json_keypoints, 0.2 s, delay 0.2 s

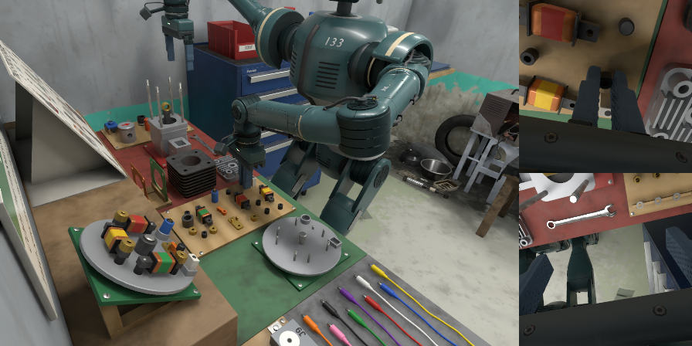R 357 -322 259, 0 0 -100, 0 -100 0, 110. L 367 38 25, 0 -1 -100, -9 -100 1, 12. Base. Camera 805 614 525, -54 -64 -54, -78 62 5
{"right": {"points": [356.5, -322.0, 379.4, 356.6, -257.0, 259.4, 356.5, -387.0, 259.4]}, "left": {"points": [367.0, 39.0, 145.4, 365.5, 22.4, 25.4, 368.3, 54.2, 25.3]}, "base": [0.0, 0.0, 0.000]}

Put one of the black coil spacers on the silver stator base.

{"right": {"points": [356.4, -322.0, 379.4, 356.5, -257.0, 259.4, 356.4, -387.0, 259.4]}, "left": {"points": [366.4, 73.2, 203.7, 365.5, 63.1, 83.7, 366.6, 83.6, 83.8]}, "base": [-0.2, 0.2, 0.000]}
